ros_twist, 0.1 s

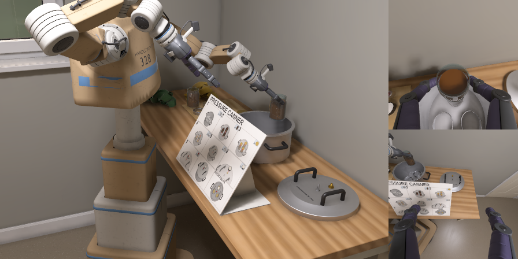R 345 -339 466, 62 26 -74, 47 -88 8, 126, tips 0 -74 146, 0 74 147. L 582 194 231, 71 30 -64, 39 -92 0, 55, tips 0 36 146, 0 -36 146. Base. Camera 478 -1450 801, -13 91 -40, 99 15 1

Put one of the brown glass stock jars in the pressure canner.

right_twist: {linear: {x: 0.000, y: 0.000, z: 0.000}, angular: {x: 0.00, y: 0.00, z: 0.00}}
right_gripper: {position: 0.126}
right_thumb: {thumb_x: 0.000, thumb_y: 0.000, thumb_z: 0.000}
right_index: {index_x: 0.000, index_y: 0.000, index_z: 0.000}
left_twist: {linear: {x: 0.002, y: -0.006, z: -0.103}, angular: {x: 0.00, y: 0.00, z: 0.00}}
left_gripper: {position: 0.040}
left_thumb: {thumb_x: 0.000, thumb_y: 0.000, thumb_z: 0.000}
left_index: {index_x: 0.000, index_y: 0.000, index_z: 0.000}
cmd_vel: {linear: {x: 0.000, y: 0.000}, angular: {z: 0.00}}
